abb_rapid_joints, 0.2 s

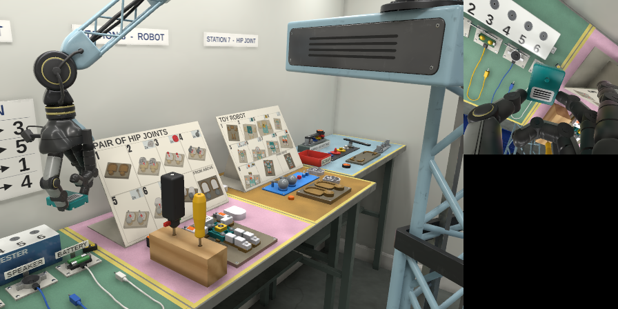R joints -22 78 49 85 113 -53 -48, 504 576 185, -4 -3 -100, 78 -62 -1, 54, tips 0 -39 176, 30 110 169, 0 39 179, -30 -25 119. Torso joints 819. Camera -384 599 510, 87 -42 -27, -43 -90 1
MoveAbsJ [-21.6,77.8,48.9,85.1,112.9,-53.2,-48.5], vmax, fine, tool0;
g_MoveTo 54.4;
Set_thumb [0.0,-38.7,175.8];
Set_index [30.3,109.7,168.7];
Set_middle [0.0,39.0,178.6];
Set_ring [-30.3,-25.2,118.8];
Set_torso [819.5];

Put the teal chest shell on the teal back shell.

MoveAbsJ [-17.6,75.3,47.6,92.9,111.5,-50.0,-42.8], vmax, fine, tool0;
g_MoveTo 39.6;
Set_thumb [0.0,-28.5,173.5];
Set_index [30.3,109.3,168.6];
Set_middle [0.0,23.9,175.6];
Set_ring [-30.3,-25.2,118.6];
